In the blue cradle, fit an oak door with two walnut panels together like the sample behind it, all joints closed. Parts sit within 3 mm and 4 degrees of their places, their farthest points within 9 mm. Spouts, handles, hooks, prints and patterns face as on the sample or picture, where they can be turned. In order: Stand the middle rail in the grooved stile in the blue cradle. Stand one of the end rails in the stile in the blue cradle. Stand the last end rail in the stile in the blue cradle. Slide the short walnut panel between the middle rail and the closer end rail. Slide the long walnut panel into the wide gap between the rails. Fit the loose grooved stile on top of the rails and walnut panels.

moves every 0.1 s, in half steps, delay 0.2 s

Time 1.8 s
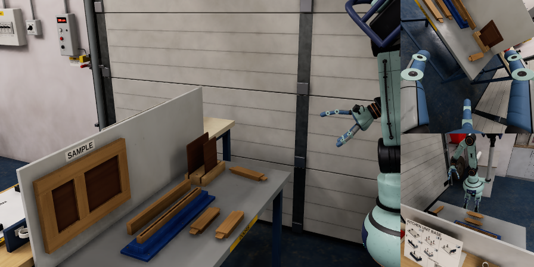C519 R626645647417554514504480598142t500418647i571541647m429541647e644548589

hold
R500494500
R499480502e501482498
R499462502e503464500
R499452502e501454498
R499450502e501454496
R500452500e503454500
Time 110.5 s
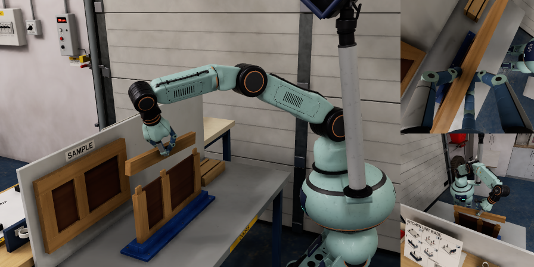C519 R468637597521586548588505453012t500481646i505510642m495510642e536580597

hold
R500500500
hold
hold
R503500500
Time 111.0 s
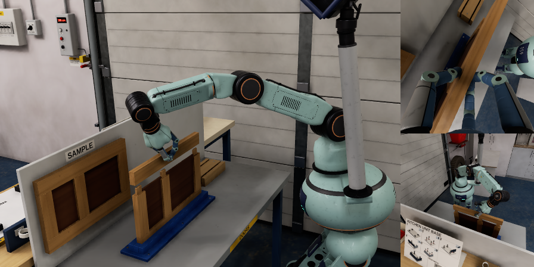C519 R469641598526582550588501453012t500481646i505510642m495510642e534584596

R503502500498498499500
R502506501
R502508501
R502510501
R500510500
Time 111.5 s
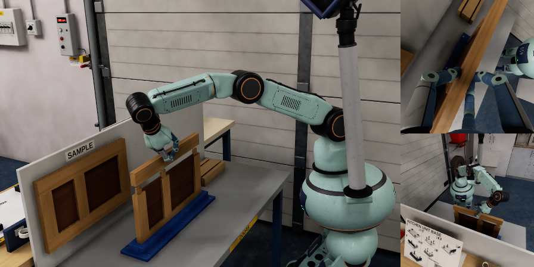C519 R470642598527582550588500453012t500481646i505510642m495510642e534583596

R500510500
R501510498
R501510498
R500510500
R500512500
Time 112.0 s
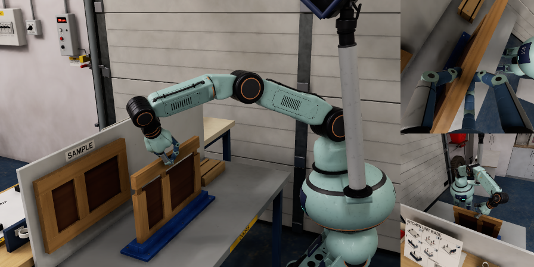C519 R470645598527582550588500453012t500481646i505510642m495510642e534583597

R500514500
R500516503
R500518503
R500518497
R498520496
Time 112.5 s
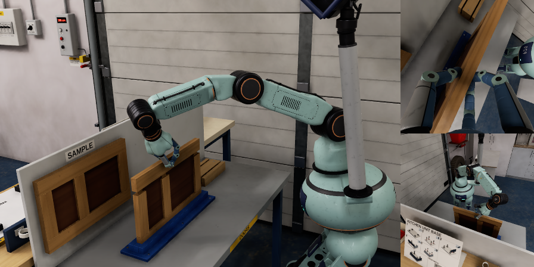C519 R470647598526583550588500453012t500481646i506510642m495510642e534584597

R499520502
R502520504
R500520503
R502518501
R500520503
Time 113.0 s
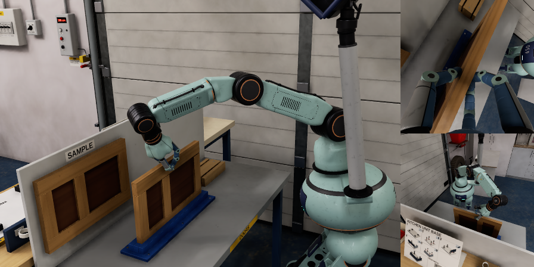C519 R470650598526583550588500453012t500481646i506510642m496510641e534585596

R499518502m526477473
R500520503
hold
hold
R500516503t500527484i478483481m521483481
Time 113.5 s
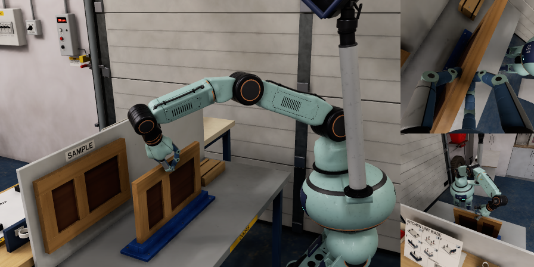C519 R470651598526583550588501453012t500481646i506510642m496510641e534585596

R499512502t500510496i492493495m508493495
R499508502t500499500i501500500m499500500
R502504501
R502502501t500498500i501501500m498501500
Rt500496499i504502500m495502500
Rt500491500i511503503m488504503
Ri514503503m485503503
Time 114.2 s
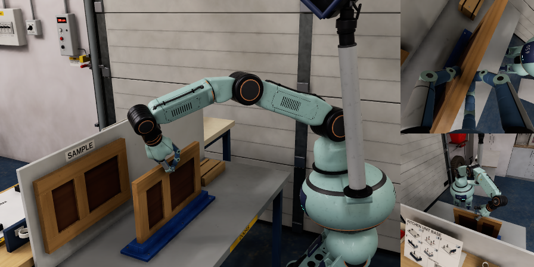C519 R470651598526583550588500453018t500477646i508512642m493512642e534585596

Rt500497501i512502503m487501504
hold
Ri504500501m495500501
hold
hold
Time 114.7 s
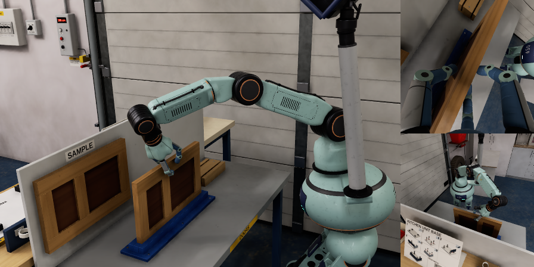C519 R470651598526583550588500453040t500471647i523515646m477514646e534585596

R500492500t500491500i509504501m491505501
R500484500
R503470500i507504500
R507458498
R518448495
R531446492
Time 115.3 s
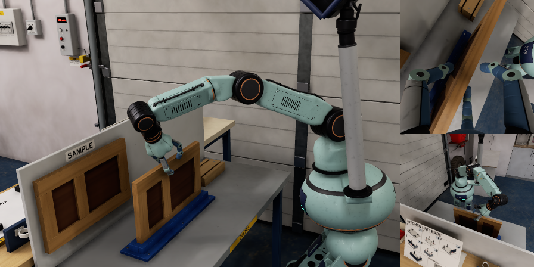C519 R470648598527583550588500453058t500462647i532518647m468519647e534583597

R545444492
R553446488
R554452487
R545462489
R531472492
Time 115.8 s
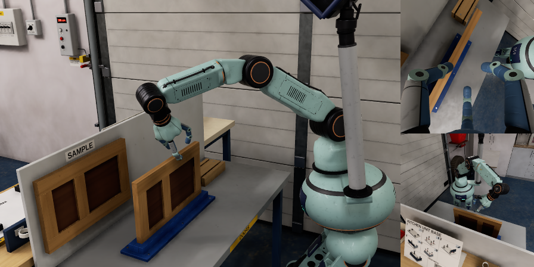C519 R480633596526583550589500453060t500462647i533519646m467519647e543569598

R520484496
R510492498
hold
hold
hold
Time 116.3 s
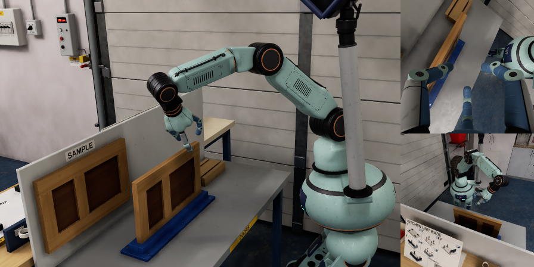C519 R488626594526583550589500453060t500462647i533519646m467519647e549562599

hold
hold
hold
hold
hold
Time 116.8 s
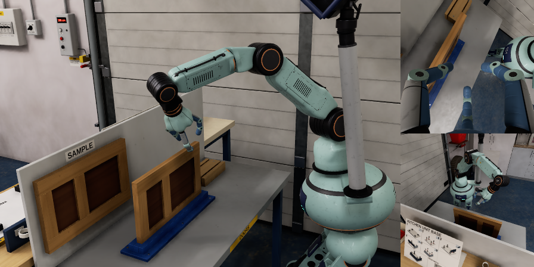C519 R488626594526583550588500453060t500462647i533519646m467519647e549562599

hold
hold
hold
hold
hold
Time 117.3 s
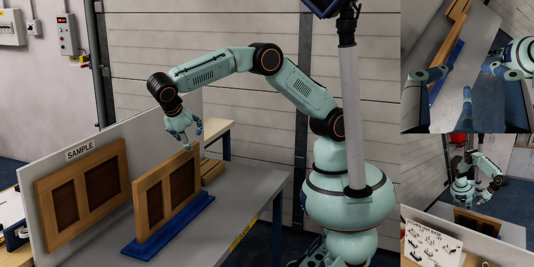C519 R488626594526583550588500453060t500462647i533519646m467519647e549562599

done
